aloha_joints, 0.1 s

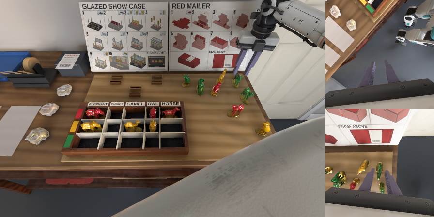R joints 70 66 -66 60 -100 90 26, 482 -576 80, 0 0 -100, -56 -83 0, 37. L joints 85 83 -61 121 103 -111 159, 329 381 241, 0 0 -100, -88 -47 0, 32. Torso joints 337. Base. Head -25 53. Camera 137 -32 518, 55 -26 -80, -42 -91 0
[1.489, 1.452, -1.057, 2.120, 1.797, -1.943, 2.773, 0.25, 1.219, 1.153, -1.159, 1.051, -1.738, 1.577, 0.458, 0.29, 0.337, 0.000, 0.000, 0.000, -0.438, 0.919]

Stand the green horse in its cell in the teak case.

[1.488, 1.453, -1.058, 2.121, 1.796, -1.941, 2.772, 0.25, 1.210, 1.149, -1.217, 1.039, -1.709, 1.515, 0.457, 0.29, 0.337, 0.000, 0.000, 0.000, -0.435, 0.919]
